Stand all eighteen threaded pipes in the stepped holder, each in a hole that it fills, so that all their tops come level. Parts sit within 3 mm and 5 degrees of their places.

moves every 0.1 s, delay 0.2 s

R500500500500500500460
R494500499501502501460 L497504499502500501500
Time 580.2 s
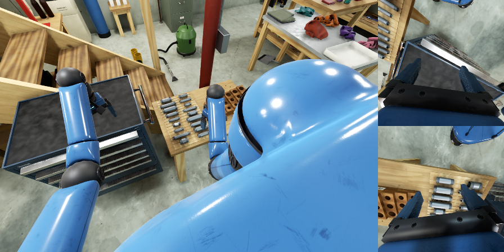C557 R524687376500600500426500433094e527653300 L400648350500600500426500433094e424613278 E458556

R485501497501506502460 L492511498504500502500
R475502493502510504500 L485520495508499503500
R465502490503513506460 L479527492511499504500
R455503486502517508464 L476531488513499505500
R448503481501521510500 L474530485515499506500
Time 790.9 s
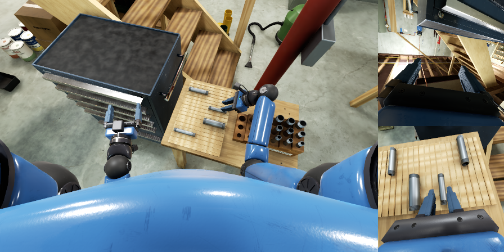C566 R539681357437575520526497596030e556650269 L434633328491505599400500491094e448634190 E500566

hold
hold
hold
R493503502
R487507504
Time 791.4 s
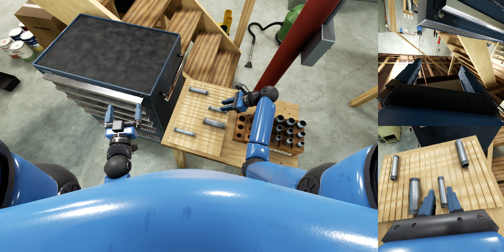C566 R538682358432571519528500596030e557650270 L434633328491505599400500491094e448634190 E500566

R487513504
R489518503
R494518502
R498515500
R500510500
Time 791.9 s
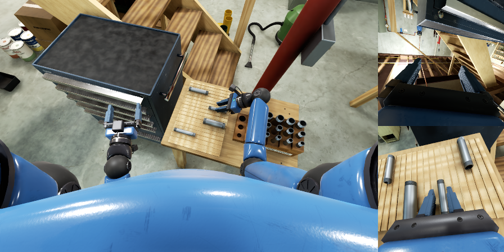C566 R533688360432571519528500596030e555650270 L434633328491505599400500491094e448634190 E500566

R500506500
R500503500
hold
hold
R500500500500500500483
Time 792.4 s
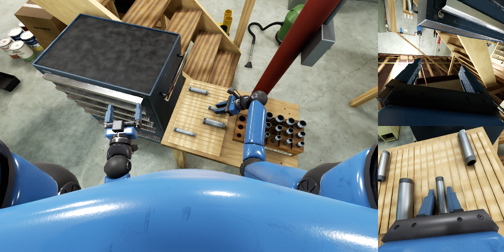C566 R532693360432571519528500596030e555650270 L434633328491505599400500491094e448634190 E500566

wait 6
R500499500500500500490
hold
hold
hold
hold
hold
R500499499
hold
R500499500
hold
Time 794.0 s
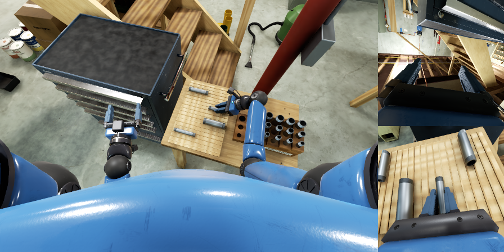C566 R532693360432571519528500596021e555650270 L434633328491505599400500491094e448634190 E500566

R500498500
R500494499
R500489499501500499500
R501484498501499494500
R503478495501498487500
R509475488501497481500
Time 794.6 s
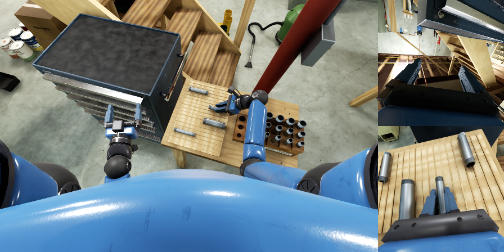C566 R532690359433571520528499596021e555650270 L434633328491505599400500491094e448634190 E500566

R514476481501497477500
R518480476501496475500
R521484473501496475500
R523488472502496475500
R524492471502496475500
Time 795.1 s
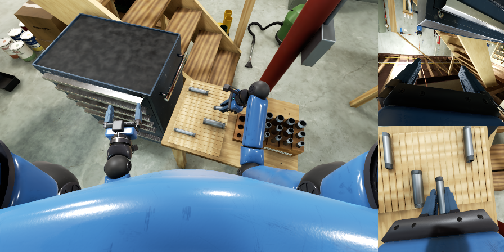C566 R538678352462591519520488597021e552651265 L434634328491505599400500491094e448634190 E500566

R524493471501496475500
R525494470501496474500
R525496470501496474500
R526497470501496475500
R526498469501496474500
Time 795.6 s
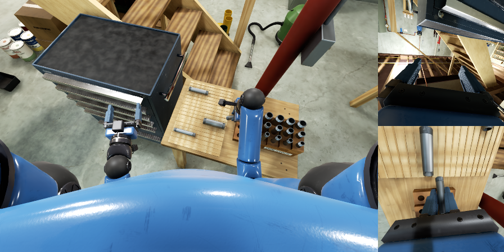C566 R552673336507597522504477597021e550653252 L434633328491505599400500491094e448634190 E500566

R526499470502496474500
R524501473502496475500
R521502477501496476500
R515502484501497480500
R509503490501498485500
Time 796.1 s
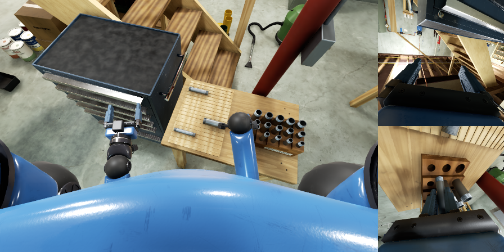C566 R566672320549583528486476596021e554652231 L434633328491505599400500491094e448634190 E500566

R504504495500499492500
hold
R500501500500500500500
hold
hold
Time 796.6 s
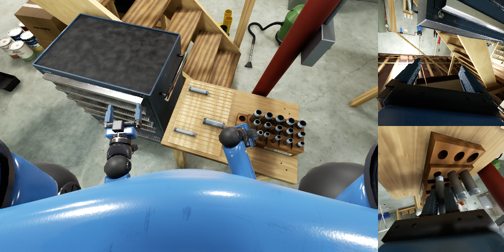C566 R570674315566569531477480595021e558650223 L434633328491505599400500491094e448634190 E500566

hold
R500501500
R500503500
R500505500
R500505500501500500500
R500505499
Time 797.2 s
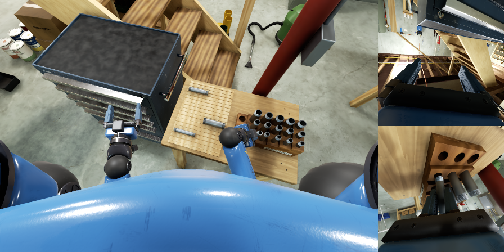C566 R571675315566569531477479595021e558650223 L434633328491505599400500491094e448634190 E500566

R500505499
R500504499
R500504499499500500500
R500504500496500500500
R500504501494500499500
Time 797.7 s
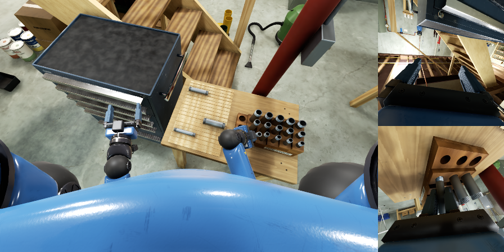C566 R571678315566569532477478595021e559650222 L434633328491505599400500491094e448634190 E500566

R499504501493500499500
R499503501493500499500
R499503501492501498500
R499504502493501498500
R499504502494500499500
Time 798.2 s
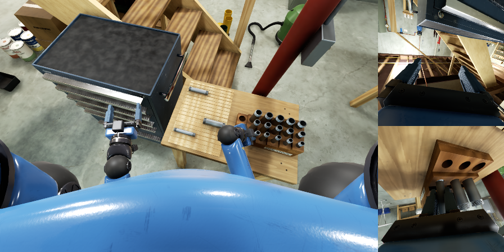C566 R571680316567570524477489597021e557651226 L434634328491505599400500491094e448634190 E500566

R499503502495500499500
R499502501496500499500
hold
hold
R500500500500500501510
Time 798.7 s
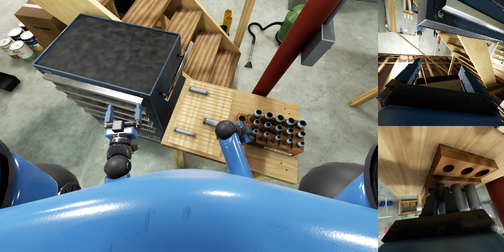C566 R570682317569570517477499597021e555652232 L434633328491505599400500491094e448634190 E500566

R500500500500500501509
R500499500
R500498500
R500498500
R500498500
R497497499
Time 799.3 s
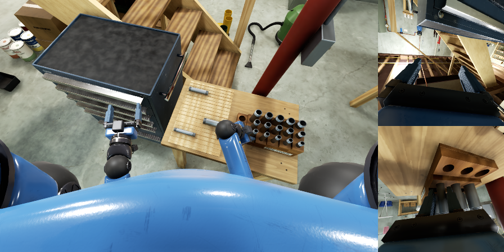C566 R570682317569571517477499597030e555652232 L434633328491505599400500491094e448634190 E500566

R493495499
R489493499502501506500
R485492499504503513500
R481492502506504519500
R477492505507505524512
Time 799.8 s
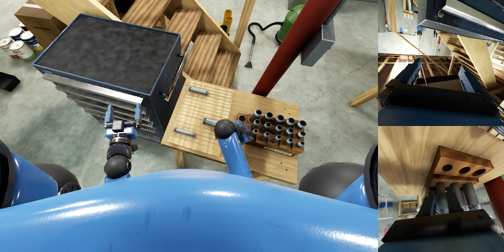C566 R567680316566573517478497597030e555652232 L434633328491505599400500491094e448634190 E500566

R475494508506505526500
R475496511506504526500
R477499513505503526500
R477500514504503526500
R478501515502503526500
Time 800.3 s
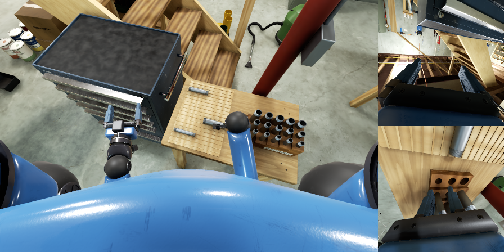C566 R555676320530593523492479597041e553653234 L434633328491505599400500491094e448634190 E500566

R479503515501503526500
R479504515500503526500
R479504515499502526500
R480505515497503526500
R482506515496504526500
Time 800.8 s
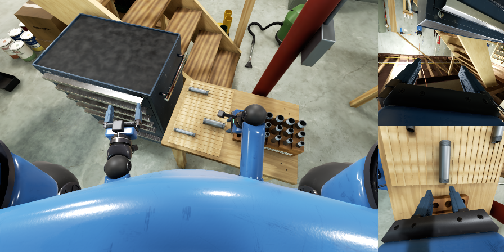C566 R542677328484595525510476597042e550653240 L434633328491505599400500491094e448634190 E500566

R484506513495504526500
R487506511495504525500
R491505508496504520500
R495504504497503514500
R497503501498502507500
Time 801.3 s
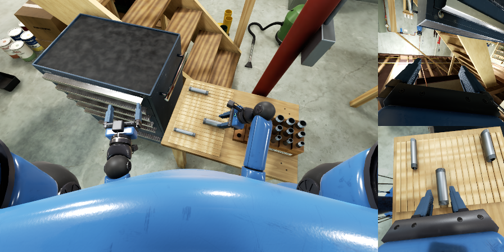C566 R534680335445581521523491597042e550653248 L434633328491505599400500491094e448634190 E500566

R499501500499501502500
hold
R500500500
hold
hold
R500500500
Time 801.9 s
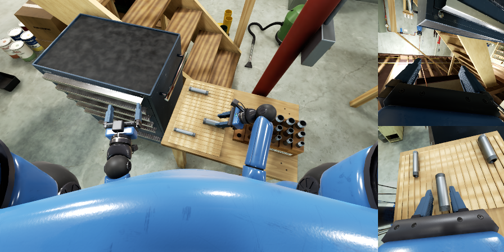C566 R531682336432571520528500596042e550653249 L434633328491505599400500491094e448634190 E500566

hold
hold
R500500500
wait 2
R494503502
R487506504
R486511504
R489516504
R494517502
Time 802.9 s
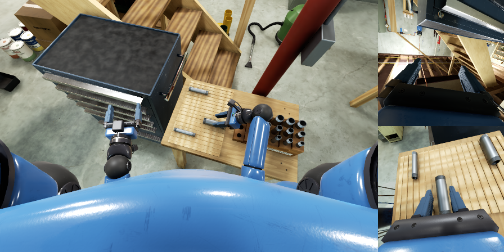C566 R529684337433571520528500596042e550653249 L434633328491505599400500491094e448634190 E500566

R498514501
R500510500
R500506500
R500503500
hold
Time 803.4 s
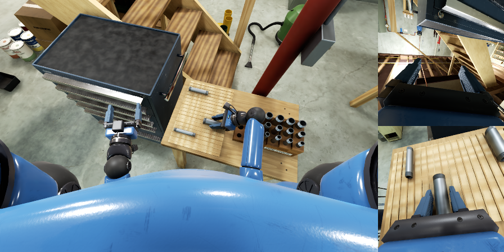C566 R525692338432571520528500596042e550653248 L434633328491505599400500491094e448634190 E500566

hold
R500499499500500501480
hold
R500500500
hold
hold
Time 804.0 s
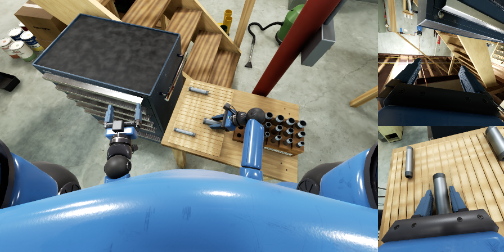C566 R525692338432571520528500596042e550653248 L434633328491505599400500491094e448634190 E500566

hold
hold
hold
R500496500
R500491500500500499500
R501486500501499493500
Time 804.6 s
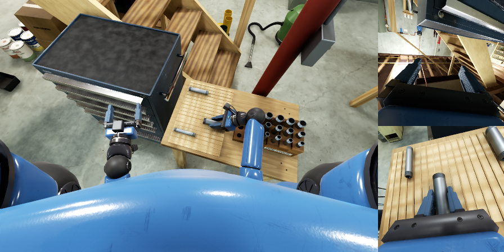C566 R525692338432571520528500596033e550653248 L434633328491505599400500491094e448634190 E500566

R502482500501498487500
R505478500501497481500
R510476501502496477500
R517478502502496476500
R522483502502496475500
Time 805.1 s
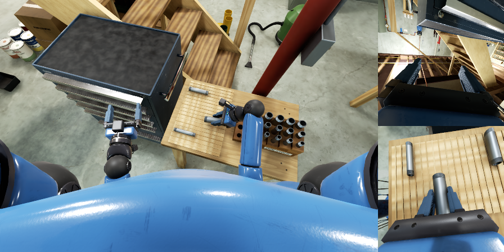C566 R527683338450584519524492597033e550653249 L434633328491505599400500491094e448634190 E500566

R525487502502496475500
R527490502501496475500
R528492503501496475500
R528494503502496475500
R529496502502496474500
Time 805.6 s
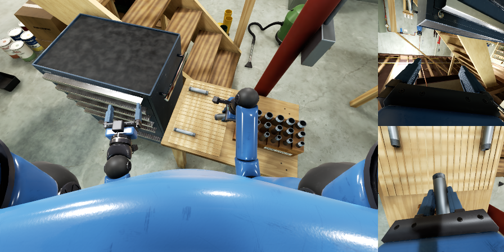C566 R540676340492598521510480598033e549653255 L434633328491505599400500491094e448634190 E500566

R530497502502496474500
R531498502502496474500
R531500502501496474500
R528502503501496475500
R524503503502496476500
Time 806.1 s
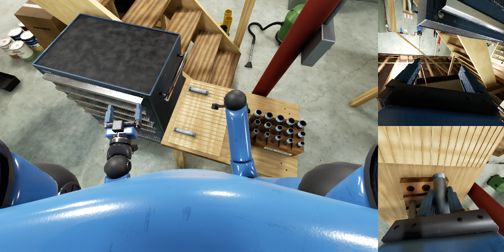C566 R557674341537589526491476597033e549653255 L434633328491505599400500491094e448634190 E500566

R517505501502497479500
R510505500501498485500
R505503500500498492500
R502502500
hold
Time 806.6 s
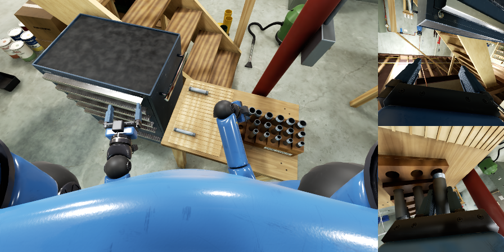C566 R566676343565570530478479595033e549653250 L434633328491505599400500491094e448634190 E500566

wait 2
R500500499
R500503499501501500500
R500505499
R499505499
R499504499
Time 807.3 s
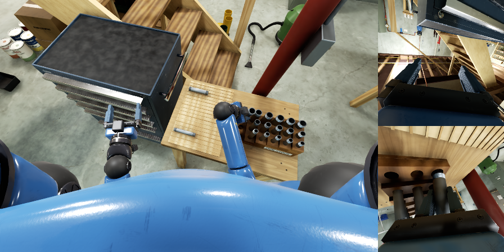C566 R567677342565569531478479595033e549653249 L434633328491505599400500491094e448634190 E500566

R500504499
R500504499
R500504499499500500500
R500504499496500499500
R499504500494500499500
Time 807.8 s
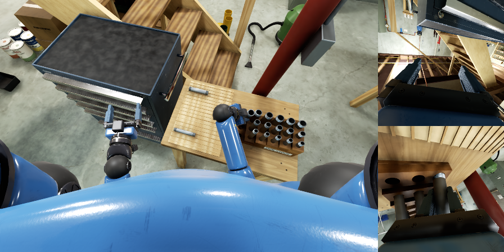C566 R567680342565569531478478595033e550653248 L434633328491505599400500491094e448634190 E500566

R498503501493500499500
R499503501492500499500
R499502501492500498500
R499503501493500498500
R498503502494500499500
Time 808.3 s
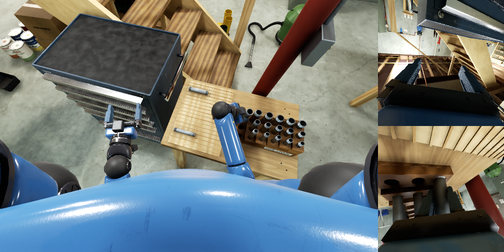C566 R566683343567570525477488597033e548653252 L434634328491505599400500491094e448634190 E500566

R499503502494500499500
R499502501496500499500
hold
hold
R500501500500500501510
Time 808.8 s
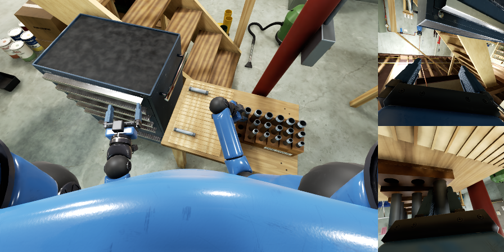C566 R566684345569570517477499597033e547653258 L434633328491505599400500491094e448634190 E500566

R500501500500500501509
R500500499
R500499499
R500498500
R499497500
R493494499
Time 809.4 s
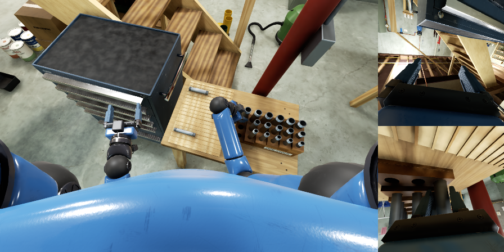C566 R566684344568571517477499597042e547653258 L434634328491505599400500491094e448634190 E500566

R485491499500500501500
R476495504500501507500
R470502511501503514500
R469508518501504520500
R468513523501504524493
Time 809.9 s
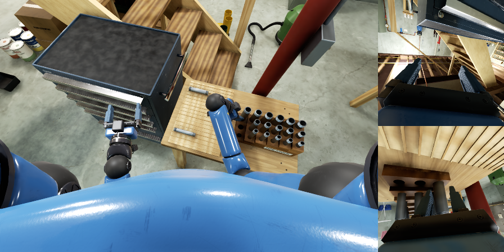C566 R558682346563576517478497598042e546652261 L434633328491505599400500491094e448634191 E500566

R469512525501504525500
R470508525501504526500
R471504525501504526500
R471501525501505526500
R472497525500505526500
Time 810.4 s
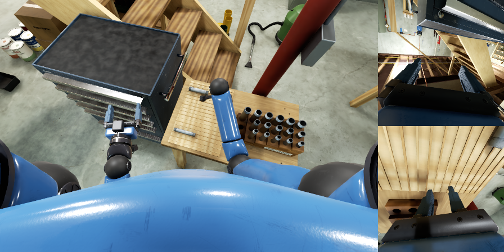C566 R541687358525596514490488599034e543649273 L434633328491505599400500491094e448634190 E500566

R474493525500505525500
R476489525500506525500
R477486524500506526500
R480483524500506526500
R483481524500507525500
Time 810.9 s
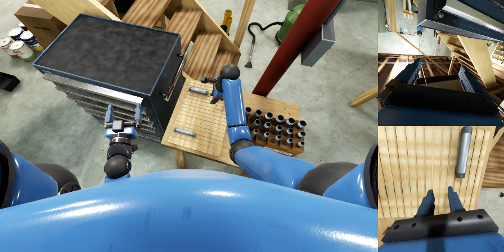C566 R526684372479597513506488599035e545645285 L434633328491505599400500491094e448634190 E500566

R486481525500507525500
R488484524500507524500
R491496521500507521500
R495510517500506517500
R498517509500504510500
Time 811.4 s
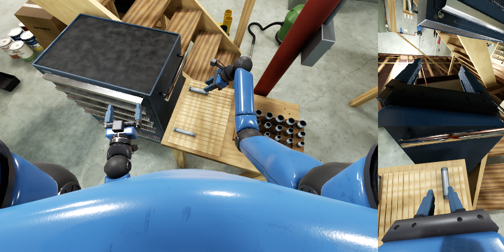C566 R517675385440578517523496597035e550640295 L434633328491505599400500491094e448634190 E500566

R499517503
R499511500
R500505499
hold
hold
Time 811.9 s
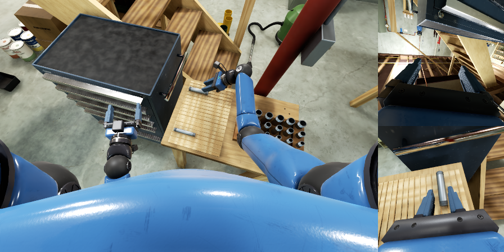C566 R516682388432570520528500596035e552638297 L434633328491505599400500491094e448634190 E500566

hold
R494503502
R487507504
R486512504500501500500
R489517503
R494518501
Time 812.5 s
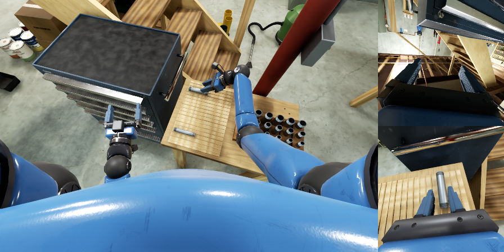C566 R513684389432570520528500596035e551638298 L434633328491505599400500491094e448634190 E500566

R498515500
R500510500
R500506500
hold
hold
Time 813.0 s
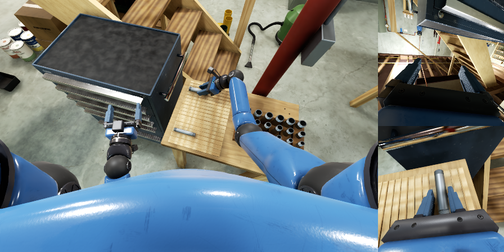C566 R510692390432570520528500596035e550637299 L434633328491505599400500491094e448634190 E500566

R500500500500500500481
hold
hold
hold
hold
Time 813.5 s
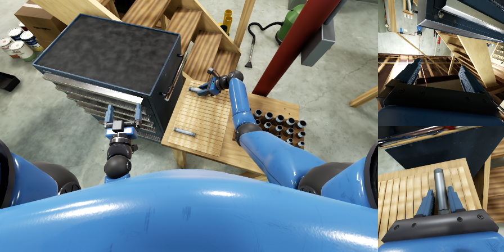C566 R510693390432570520528500596035e550637299 L434633328491505599400500491094e448634190 E500566

hold
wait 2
R500493500
R501485499500500499500
R504478495501498493500
R508474489502496487500
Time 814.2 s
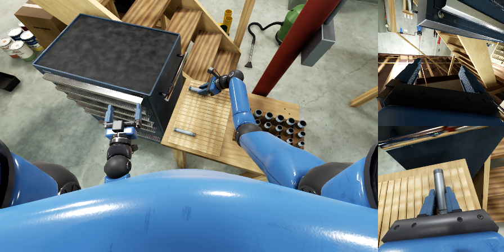C566 R510691390432571520528500596026e550637299 L434634328491505599400500491094e448634190 E500566

R516473479504495482500
R524476470505493477500
R528480465505492475500
R530485463504493475500
R532489462504493475500
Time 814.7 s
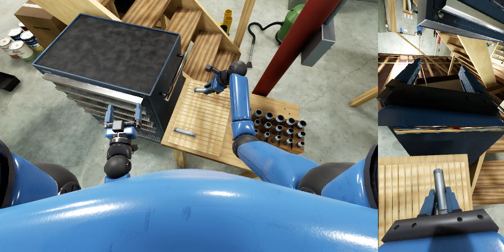C566 R519678379456587521517485597026e548642290 L434633328491505599400500491094e448634190 E500566

R533491462504492475500
R533493462505493475500
R533494461505493475500
R534495461504493474500
R534496461504493474500
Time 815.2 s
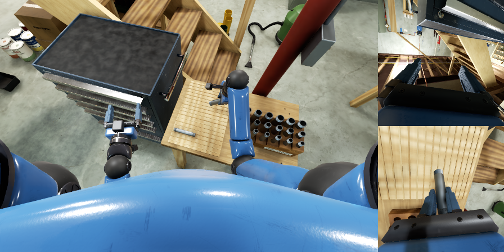C566 R537673358497596527494473596026e547649273 L434634328491505599400500491094e448634190 E500566

R535497461505492474500
R534498462505492475500
R531500466505493475500
R528501471505494475500
R520502479504494479500
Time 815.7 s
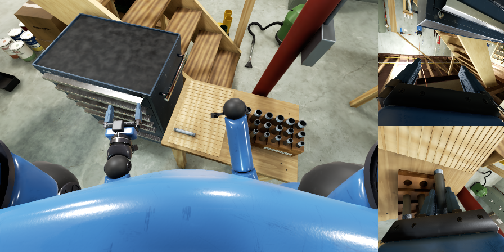C566 R555671338537585539467473591026e550653247 L434633328491505599400500491094e448634190 E500566

R512503486502496485500
R506503493501498492500
R502502498
hold
hold
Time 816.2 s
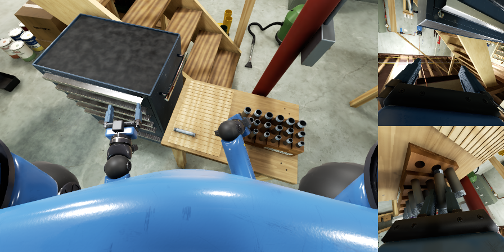C566 R563673329555569547453480586026e556651229 L434633328491505599400500491094e448634190 E500566

hold
R500501499
R501503499500500501500
R501504500
R500505500
R499505499
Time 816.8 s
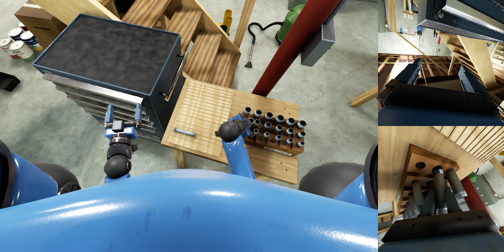C566 R564674329555570546454479586026e556651228 L434633328491505599400500491094e448634190 E500566

R500505499
R500507499
R501509498
R501511500496500500500
R501512501493500500500
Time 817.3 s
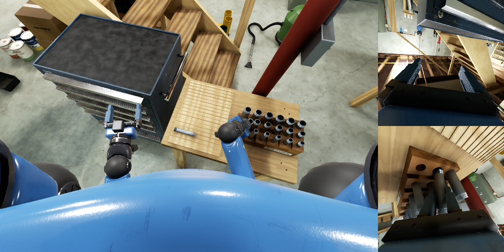C566 R564675330556568548453478586026e557651228 L434634328491505599400500491094e448634191 E500566

R501500501501500501500
hold
hold
hold
R500499499
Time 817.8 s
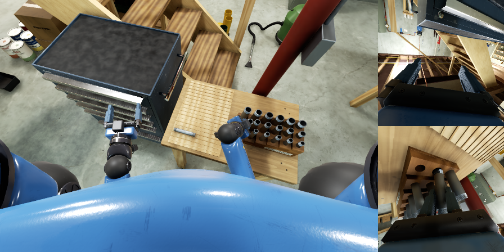C566 R563675329555568548453477585026e557651227 L434633328491505599400500491094e448634190 E500566

hold
R501498499
R501494500
R501492500
R499494500
